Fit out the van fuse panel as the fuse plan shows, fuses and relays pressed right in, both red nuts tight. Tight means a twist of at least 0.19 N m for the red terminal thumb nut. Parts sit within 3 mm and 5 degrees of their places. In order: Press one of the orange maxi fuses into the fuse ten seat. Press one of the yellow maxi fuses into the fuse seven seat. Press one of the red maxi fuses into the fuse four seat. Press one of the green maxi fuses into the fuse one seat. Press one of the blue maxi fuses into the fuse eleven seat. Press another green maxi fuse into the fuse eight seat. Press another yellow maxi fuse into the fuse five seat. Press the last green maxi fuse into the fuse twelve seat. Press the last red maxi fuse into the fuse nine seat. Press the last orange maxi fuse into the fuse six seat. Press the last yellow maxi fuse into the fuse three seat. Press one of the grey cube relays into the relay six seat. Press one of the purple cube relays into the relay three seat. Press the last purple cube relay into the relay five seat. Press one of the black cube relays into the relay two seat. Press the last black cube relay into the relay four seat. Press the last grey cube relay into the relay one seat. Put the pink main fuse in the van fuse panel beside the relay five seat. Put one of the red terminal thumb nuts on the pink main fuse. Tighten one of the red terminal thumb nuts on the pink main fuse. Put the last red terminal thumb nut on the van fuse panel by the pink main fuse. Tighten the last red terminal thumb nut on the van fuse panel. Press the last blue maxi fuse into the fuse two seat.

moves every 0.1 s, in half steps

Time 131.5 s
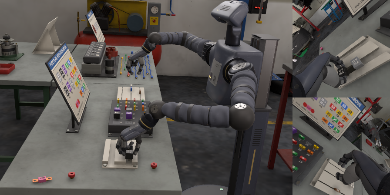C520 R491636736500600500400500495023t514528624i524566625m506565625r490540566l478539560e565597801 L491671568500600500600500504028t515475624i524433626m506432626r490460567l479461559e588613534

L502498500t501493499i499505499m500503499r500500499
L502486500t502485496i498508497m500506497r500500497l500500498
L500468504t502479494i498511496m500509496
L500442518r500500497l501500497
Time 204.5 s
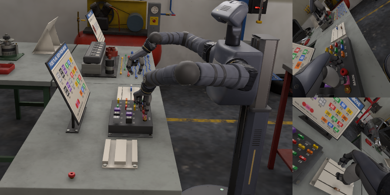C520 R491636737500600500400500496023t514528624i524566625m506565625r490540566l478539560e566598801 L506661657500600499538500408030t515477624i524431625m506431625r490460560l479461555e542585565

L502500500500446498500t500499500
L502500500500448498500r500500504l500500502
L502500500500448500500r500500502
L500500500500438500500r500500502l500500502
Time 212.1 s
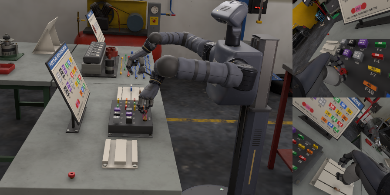C520 R491636737500600500400500496023t514528624i524566625m506565625r490540566l478539560e566598801 L506661657500600500565500576017t516469624i524438625m507437625r490460564l479461558e527589602

L500500500500606500500t500484495r500500497l501500497
L500500500500606500500r500500497e524472421
L500500500502606500500m500507497l501500498
L500500498502606500500r500500497l500500498e539486410
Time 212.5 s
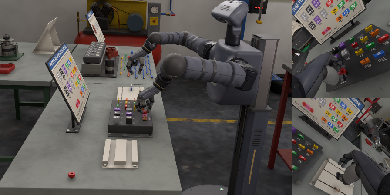C520 R491636737500600500400500496023t514528624i524566625m506565625r490540566l478539560e566597801 L507661657501600500600499506016t515469624i524439625m506437625r490460561l479461555e532583585

L500500498502604500500
L500500500502602500500r500499497l500500498e543486425
L500500500502598500500
L498500500502584500500e525470473
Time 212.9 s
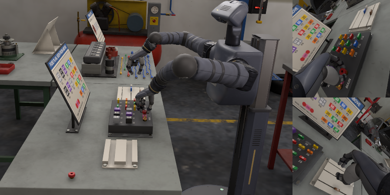C520 R491636736500600500400500496023t514528624i524566625m506565625r490540566l478539560e566597801 L507661657501600499582499443016t515469624i524439625m506437625r490460558l479461553e540580570

L498500500502562500500r500499499l500499499
L498498500502548500500
L498498500500544500500
L496498500500542502500r499499499l500499499
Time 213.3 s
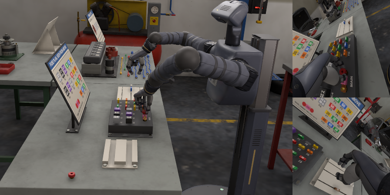C520 R491636737500600500400500496023t514528624i524566625m506565625r490540566l478539560e566597801 L507661656501600499549499413016t515469624i524439625m506437625r490459557l479460552e542573571

L496498502500546502500e498542480
L498500502500550500500e498590460
L498500500502552500500t499483495m500505498r500499499l500499499e497600468
L498498500502552500500t499485495i499506498l500499500e494594484
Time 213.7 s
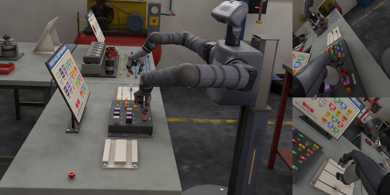C520 R491636736500600500400500496023t514528624i524566625m506565625r490540566l478539560e566598801 L507661656500600500515500401016t516470624i524439625m506438625r490458556l478458551e542587565

L498498502500556500500t500493498i499503499m500502499
L498500502500558500500t500501500i499500500m500500499r500501501l500501501
L498500502500526500500t500502500i500498500m500498500l500501500
L500500500500476500500t499502500i500497500m500497500
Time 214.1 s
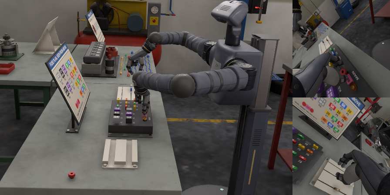C520 R491636737500600500400500496023t514528624i524566625m506565625r490540566l478539560e566597801 L506661657500600500490500401021t517473625i524438625m506437624r490459557l478459551e540598566

L500500500500448500500t499503500i500496500m500495501e513456487
L502500498500442500500t499504500i500494500m500495501r500501502l501501502
L502498500498444500500t499503500r500500504l501501505
L500498500500444500500t499501500r500501503l501501505e505436512
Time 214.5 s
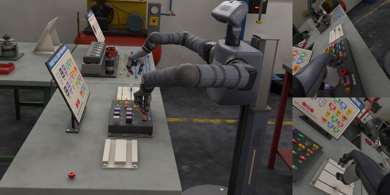C520 R491636737500600500400500496023t514528624i524566625m506565625r490540566l478539560e566597801 L506661657500600499532500405030t515476625i524432625m506432625r490459560l478460554e542587565

L500500500500446500500m500499500r500501506e502434520
L502500500500448498500l500500502
L502500502500448498500r500500504l500500502
L500500500500446500500
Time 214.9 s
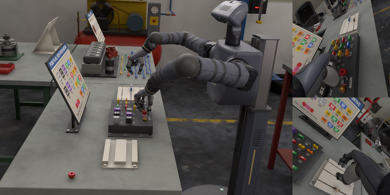C520 R491636737500600500400500496023t514528624i524566625m506565625r490540566l478539560e566597801 L507661657501600499566499425030t515476625i524431625m506431625r490460565l478460558e542579568

L500500498500432500500r500500502l500500502
L498498500500416500500r500500501e476526525
L498500502500404502500l501500501e463516554
L500500502498396502500
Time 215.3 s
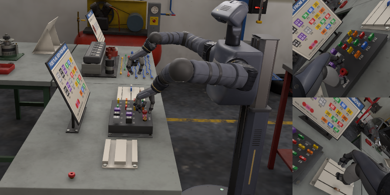C520 R491636736500600500400500496023t514528624i524566625m506565625r490540566l478539560e566597801 L507661656501600500595500469030t515476625i524431625m506431625r490460566l478460559e537584573

L500500502498394500500e455516589
L500500502500394498500
L502500500500394498500e467520590
L502502500498392498500t500498500i500501500m500501500
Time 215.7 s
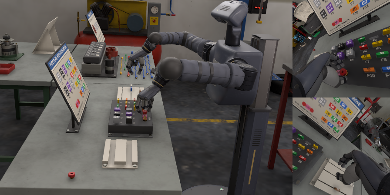C520 R491636737500600500400500496023t514528624i524566625m506565625r490540566l478539560e566598801 L506661657500600501584499555030t515476625i524431625m506431625r490460566l479460559e529588591

L502502500496392498500t500494500i500505500m500505500e478526583
L502502502498394498500e488490578
L502500502498406498500t500494500i500505500m500505500e495470569
L502498500498422498500t500495500i500505500m500505500e499472554
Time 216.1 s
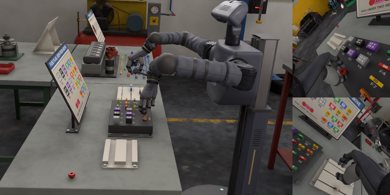C520 R491636737500600500400500496023t514528624i524566625m506565625r490540566l478539560e566597801 L506661657500600500525500597020t515470625i524436626m506436626r490460566l479460559e527588607

L502498500500450500500t500497500i500503500m500501500
L502498500500478500500t501493498i499503499m500503498r500500499
Lt502487496i499506498m500506497r500500497l500500498
L500500500t503482494i498508497m500509496
